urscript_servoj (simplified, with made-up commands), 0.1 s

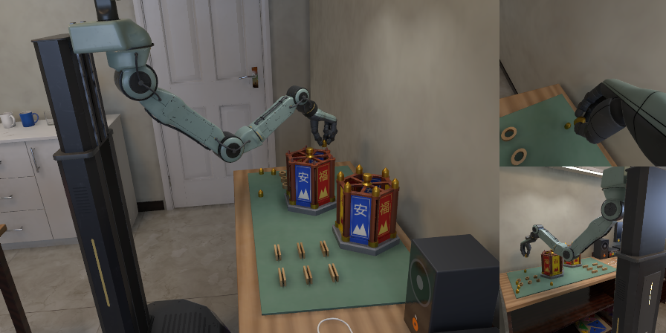R joints -24 40 81 1 -80 -1, 744 326 193, 6 3 -100, 90 43 7, 10, tips 19 42 148, 31 70 149, 7 73 149, -14 52 68. Torso joints 606. Base. Camera 394 -1309 774, 2 93 -38, 100 -5 -7
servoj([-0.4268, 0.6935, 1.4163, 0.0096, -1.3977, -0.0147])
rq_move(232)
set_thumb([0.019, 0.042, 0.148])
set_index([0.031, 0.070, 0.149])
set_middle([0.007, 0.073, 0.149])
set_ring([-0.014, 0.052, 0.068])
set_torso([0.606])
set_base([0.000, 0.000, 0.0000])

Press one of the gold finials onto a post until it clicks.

servoj([-0.3725, 0.6826, 1.5394, 0.0132, -1.5180, -0.0132])
rq_move(254)
set_thumb([0.023, 0.070, 0.136])
set_index([0.029, 0.057, 0.145])
set_middle([0.007, 0.058, 0.142])
set_ring([-0.014, 0.052, 0.067])
set_base([0.000, 0.000, 0.0006])
